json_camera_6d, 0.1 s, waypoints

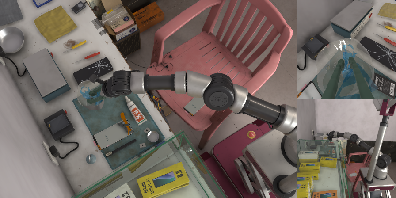R -233 -7 1584, -54 19 82, 18 -92 34, 16. Camera 2442, -2 -35 -94
{"arm": {"position": [-0.233, -0.007, 1.584], "rotation": [-0.823, -0.330, -0.462, 0.182, -0.924, 0.335], "gripper": 0.016}}

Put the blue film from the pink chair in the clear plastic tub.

{"arm": {"position": [-0.231, -0.015, 1.560], "rotation": [-0.819, -0.330, -0.469, 0.182, -0.925, 0.334], "gripper": 0.016}}
